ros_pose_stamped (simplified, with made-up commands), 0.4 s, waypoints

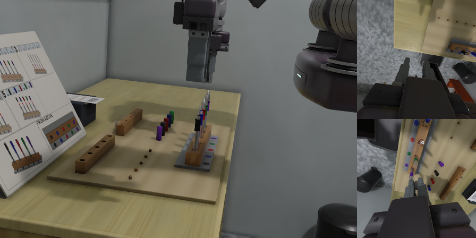R 373 -84 186, 0 -1 -100, 88 47 0, 10. L 347 320 256, 0 0 -100, 1 -100 0, 34. Base. Camera 256 1071 369, 15 -96 -25, -98 -17 9
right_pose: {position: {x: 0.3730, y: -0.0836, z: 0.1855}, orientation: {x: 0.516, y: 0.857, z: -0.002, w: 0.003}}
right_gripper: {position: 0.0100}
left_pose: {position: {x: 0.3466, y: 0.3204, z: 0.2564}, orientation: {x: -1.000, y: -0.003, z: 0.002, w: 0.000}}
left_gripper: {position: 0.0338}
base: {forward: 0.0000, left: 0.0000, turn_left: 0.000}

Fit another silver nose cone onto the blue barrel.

right_pose: {position: {x: 0.3621, y: 0.0297, z: 0.1823}, orientation: {x: 0.377, y: 0.926, z: 0.003, w: 0.002}}
right_gripper: {position: 0.0000}
left_pose: {position: {x: 0.3467, y: 0.3206, z: 0.2563}, orientation: {x: -1.000, y: -0.003, z: 0.002, w: -0.001}}
base: {forward: 0.0001, left: 0.0000, turn_left: 0.001}
